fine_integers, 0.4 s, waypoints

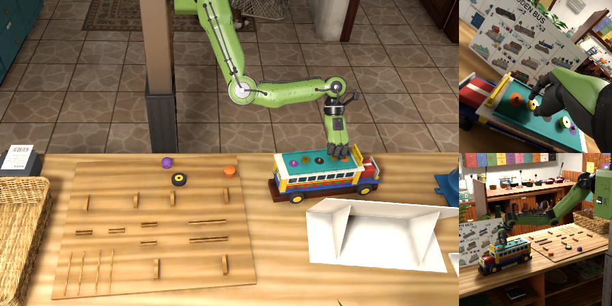R 473 -526 169, 0 -1 -100, 2 -100 1, 1, tips 2 36 124, 26 60 125, 7 44 69, -10 41 62. Base. Camera 0 -1477 1172, 9 69 -72, 100 -8 4
47276,-52584,16911,31299,365,23,121,236,3604,12447,2569,6028,12537,668,4423,6927,-994,4130,6235,0,0,0

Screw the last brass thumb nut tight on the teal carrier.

47180,-52635,16906,31303,389,11,0,1757,4440,12094,1662,5173,12201,667,4421,6850,-992,4128,6245,5,0,3
